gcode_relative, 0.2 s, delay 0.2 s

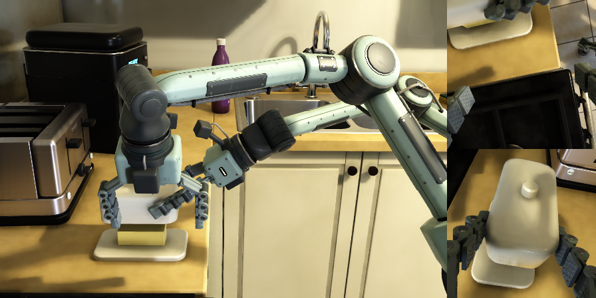R 580 411 1009, 60 58 -55, 70 -72 0, 74. L 474 499 1037, 24 -25 -94, -71 -70 0, 116. Camera -32 873 1403, 65 -67 -36, -71 -70 1

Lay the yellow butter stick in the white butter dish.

T1 G91 G1 X-0.5 Y0.7 Z-0.1 A0.1 B0.5 C0.4 S65.1
T2 G91 G1 X0.0 Y0.1 Z0.0
